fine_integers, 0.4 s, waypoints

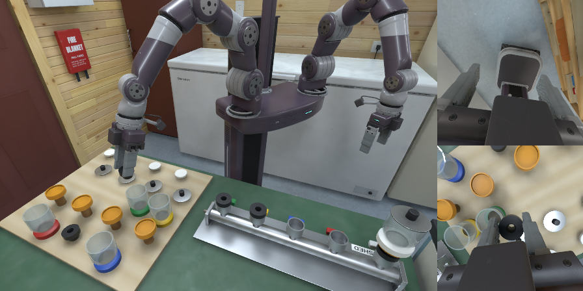R 123 -645 139, 9 -34 -94, -96 -27 1, 39. L 391 133 95, 0 0 -100, 0 -100 0, 94. Base. Camera 695 -672 537, -72 42 -54, 51 86 -2
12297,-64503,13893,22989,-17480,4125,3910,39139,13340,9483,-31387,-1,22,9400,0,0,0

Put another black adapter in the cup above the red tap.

23980,-54730,16993,25786,-14149,4532,2911,39148,13318,9479,-31401,1,38,9400,6,11,2
